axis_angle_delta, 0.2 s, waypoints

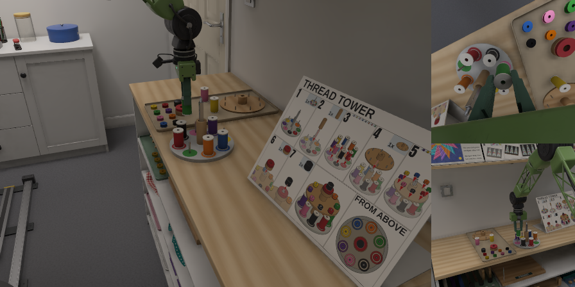R 857 4 938, 0 0 -100, 18 98 0, 31. Base. Camera 535 -995 1369, 34 81 -48, 92 -39 0

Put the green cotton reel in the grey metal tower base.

position: -2.3 -5.0 0.0; rotation: 0.09 0.22 -0.97 2.1; gripper: 0.0
base: 0.0 0.0 0.0
